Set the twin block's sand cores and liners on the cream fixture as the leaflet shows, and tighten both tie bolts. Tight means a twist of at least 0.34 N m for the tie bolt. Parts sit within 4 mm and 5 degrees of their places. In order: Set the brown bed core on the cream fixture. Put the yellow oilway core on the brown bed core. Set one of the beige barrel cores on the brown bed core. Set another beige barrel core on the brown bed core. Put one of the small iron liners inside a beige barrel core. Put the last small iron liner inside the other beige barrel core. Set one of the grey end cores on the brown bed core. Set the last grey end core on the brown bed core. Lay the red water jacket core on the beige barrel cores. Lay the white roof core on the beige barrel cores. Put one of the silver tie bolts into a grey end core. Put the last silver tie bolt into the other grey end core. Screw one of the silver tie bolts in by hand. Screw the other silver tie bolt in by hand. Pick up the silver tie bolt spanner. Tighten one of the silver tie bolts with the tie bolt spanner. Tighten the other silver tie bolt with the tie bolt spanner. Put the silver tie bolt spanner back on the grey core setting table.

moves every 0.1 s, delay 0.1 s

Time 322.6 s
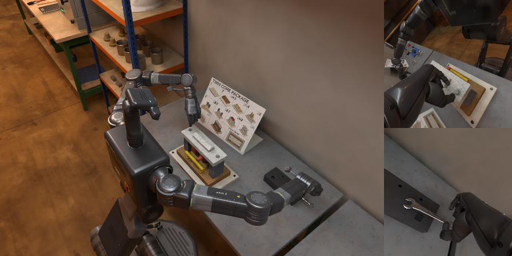C543 R636805461500600500581500559020t517522606i517572607m506544574r490540566l479539560e557737400 L495766547500600500483500599013t515473625i515433626m506456574r490460566l479461559e422730592

hold
hold
Rt501498503i500503505m500500503
Rt501491512i500513514m499504520
Rt500478517i503525517m498520540
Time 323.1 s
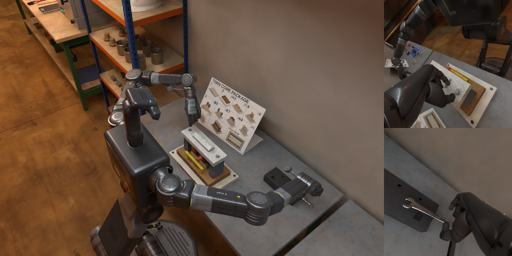C543 R636805461500600500581500559022t517521608i517574610m506544576r490540566l479539560e557737400 L495766547500600500483500599013t515473625i515433626m506456574r490460566l479461559e422730592

Rt500470514i506527511m499553546
Rt501476506i506520503m500555531
Rt498486500i505509500m502541511
Rm502519500
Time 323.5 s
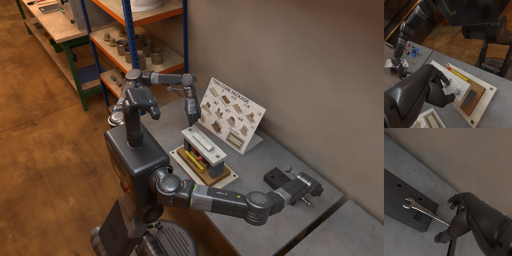C543 R636805461500600500581500559093t518491624i522604624m505594626r490540566l479539560e557737400 L495766547500600500483500599013t515473625i515433626m506456574r490460566l479461559e422730592

Rt498497499i501500500
hold
Rt500502500i500497500m500496500
R499501501498498499500t500508501i500492500m500490500
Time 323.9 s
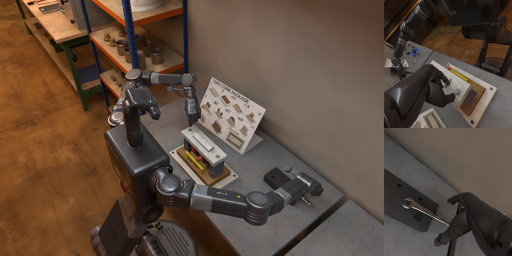C543 R636805461500600500581500559096t515488623i524603625m507606625r490540566l479539560e557737400 L495766547500600500483500599013t515473625i515433626m506456574r490460566l479461559e422730592

R499504501496497498500t500513501i500490500m500487500
R499506502495496497500t500515501m500488500
R500507501496496497500t500514500i500492499m500488500
R499509501497497498500t500513500i500489500m500488500
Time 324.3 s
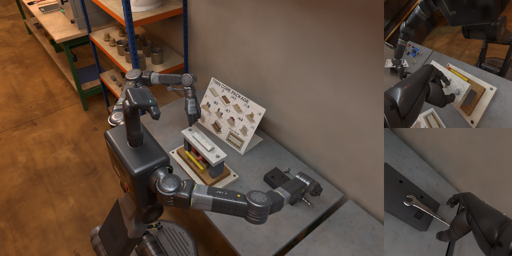C543 R637807462503600495578501562075t515502624i524592626m506591625r490540566l479539560e557738402 L495766547500600500483500599013t515473625i515433626m506456574r490460566l479461559e422730592

R499510500t500514500i500488500m500488500
R499511500t500513500i500488500m500488500
R499510500500500499500t500511500i500488500m500488500
R499506500t500509500i500488500m500488500
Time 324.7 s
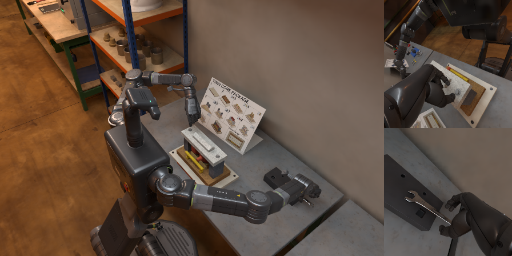C543 R637812462504600493577501564044t515518624i523578625m506576625r490540566l479539560e558740403 L495766547500600500483500599013t515473625i515433626m506456574r490460566l479461559e422730592

Rt500508500i500495500m500495500
Rt500502500i500494500m500496500
Rt500503500
Rt500501499i500497499m500497499
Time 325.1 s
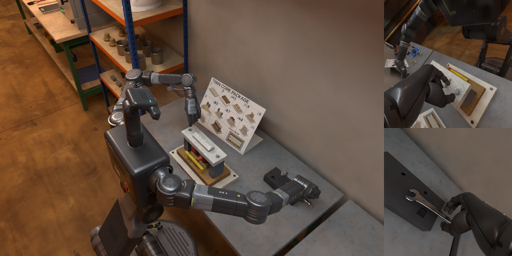C543 R637814462505600493577501564028t515526624i524568626m506568625r490540566l479539560e558741403 L495766547500600500483500599013t515473625i515433626m506456574r490460566l479461559e422730592

Rt500501500i500499500m500499500
Rt500502500i500498500m500499500
Rt500500501i500499500
Rt500504500i500495500m500495500
Rt500505500i500495500
Rt500505500m500495500
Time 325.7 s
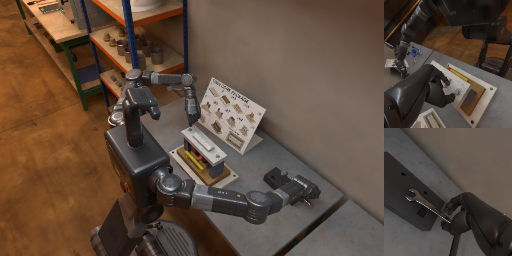C543 R637814462505600493577501564020t515529624i524563625m506564625r490540566l479539560e558741403 L495766547500600500483500599013t515473625i515433626m506456574r490460566l479461559e422730592

Rt500504500i500495500m500495500
Rt499504500i500495500m500495500
Rt499505500i500495500m500495500
Rt500501500i500498500m500499500
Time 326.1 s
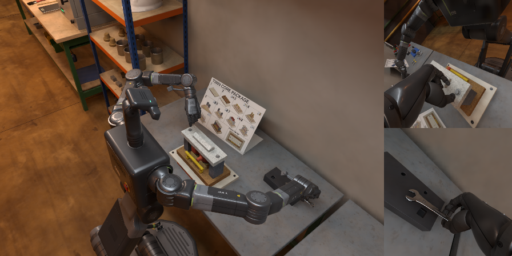C543 R637814462505600493577501564011t515533625i524558626m506558625r490540566l479539560e558741403 L495766547500600500483500599013t515473625i515433626m506456574r490460566l479461559e422730592

Rt501510497i499496498m500496498r500500499l500500499
Rt502518493i498492496m499493496r500500497l500500497
Rt503524490i498489495m499490494l501500497
Rt502522491m499490495r500500497
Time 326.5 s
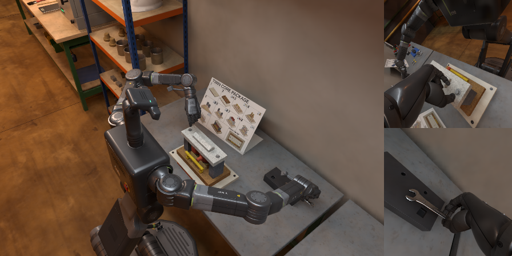C543 R637814462505600493577501564008t515535624i523557625m506558625r490540564l479539558e558741403 L495766547500600500483500599013t515473625i515433626m506456574r490460566l479461559e422730592

Ri498489496m499489495r500500497l501501497
Rt501511496m500496499
Rr500500497
Ri499492497r500501497l500500498
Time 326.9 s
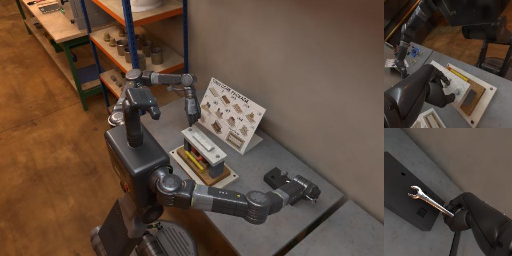C543 R637814462505600493577501564000t516545621i523553624m506551622r490540561l479540555e558741403 L495766547500600500483500599013t515473625i515433626m506456574r490460566l479461559e422730592

Rt501512495m500495498l500500498
R499497500i498491497r500501498l500500498
R499491500t501513495r500501498l500501498
R499484500m499495498e500491498
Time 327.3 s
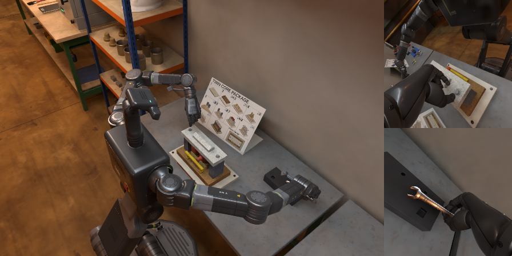C543 R637813462505600493577501564000t516545621i523553624m506550623r490541558l479540553e558741403 L495766547500600500483500599013t515473625i515433626m506456574r490460566l479461559e422730592

R498480500t501514494i498490496r499501499e500488497
R498481500m499494497r499501499l500501499e500489498
R499488500
R499495500r500502499
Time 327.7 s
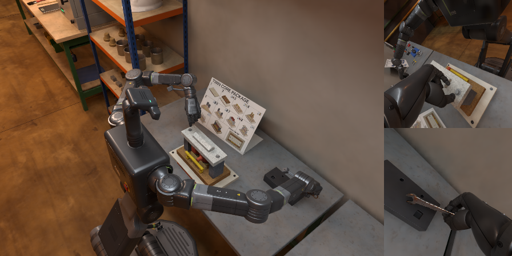C543 R637806462505600493577500564000t516546622i523552624m505550623r490542556l478541551e558737402 L495766547500600500483500599013t515473625i515433626m506456574r490460566l479461559e422730592

Ri498491497
hold
hold
Rt502514494m500494497
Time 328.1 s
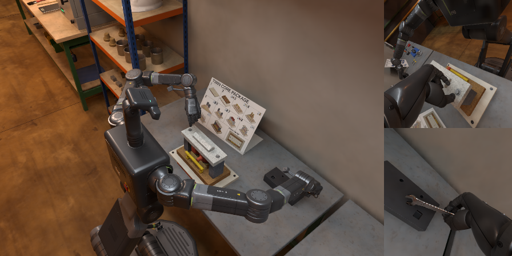C543 R637806462505600493577501564000t516546622i524552625m505550623r490543556l478541551e558736402 L495766547500600500483500599013t515473625i515433626m506456574r490460566l479461559e422729592

Ri497491496
R498498500
Ri498490496
hold
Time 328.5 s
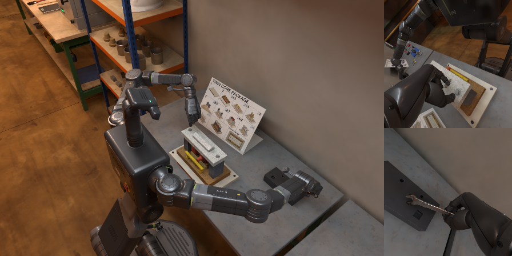C543 R637806462505600493577501564000t516545622i523552625m506549623r490543556l478541551e558736402 L495766547500600500483500599013t515473625i515433626m506456574r490460566l479461559e422729592

Ri498490496
Rt501515493
hold
Rt501508497i499495498m500497499
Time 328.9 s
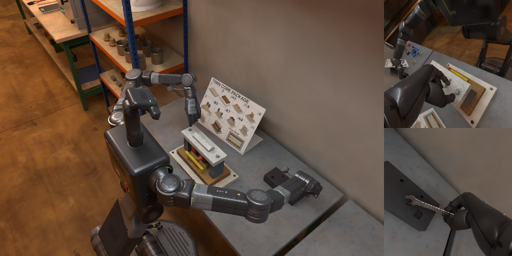C543 R637806462505600493577501564000t516546622i523551625m506549623r490543556l478541551e557736402 L495766547500600500483500599013t515473625i515433626m506456574r490460566l479461559e422729592

Rt501500500i501500500m500499500
Rt500499500i501501500m500501500
Rt500499500i500501500m500502500
Rt500498499i500501499m500503499
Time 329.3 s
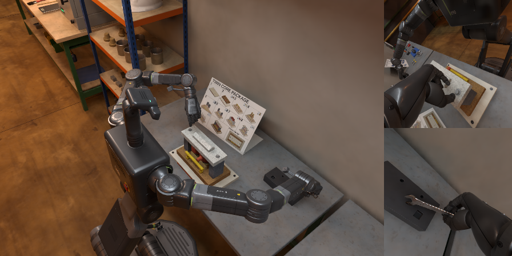C543 R637806462505600493577501564000t517543623i525553625m506550623r490543556l478541551e557736402 L495766547500600500483500599013t515473625i515433626m506456574r490460566l479461559e422729592

Rt500498500i500502500m500503500
Rt499489501i501509500m500510501r500498504l500499503
Rt499486502i500512500m500513502r500499503
Rt499487502i499510500r500498507l501498506
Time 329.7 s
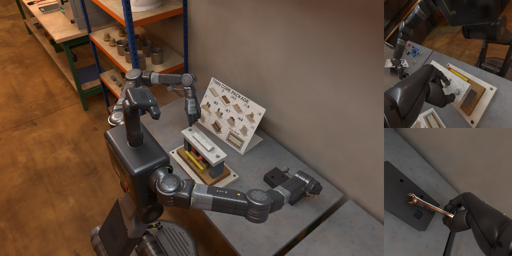C543 R637806462505600493577501564005t516537623i525559625m506557623r490542558l478541552e557736402 L495766547500600500483500599013t515473625i515433626m506456574r490460566l479461559e422729592

Rm500506501r500499504
Rm500503501r500500504l500500503
Rr500500502l500500502
Rr500500502l500500502
